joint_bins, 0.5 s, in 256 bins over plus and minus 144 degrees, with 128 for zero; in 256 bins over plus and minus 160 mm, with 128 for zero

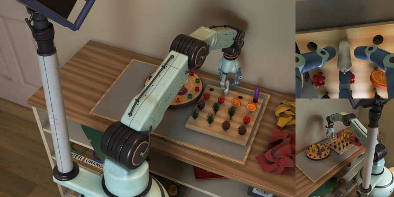R joints 11 56 54 1 64 114, 648 -123 92, 0 0 -100, -58 -82 0, 32, tips 0 -23 147, 21 12 146, -21 12 146. Torso joints 296. Base. Camera -690 -456 1258, 64 35 -68, 45 -89 -4

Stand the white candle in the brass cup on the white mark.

128 128 128 128 128 128 4 128 133 128 124 126 128 133 125 128 128 128 128 128
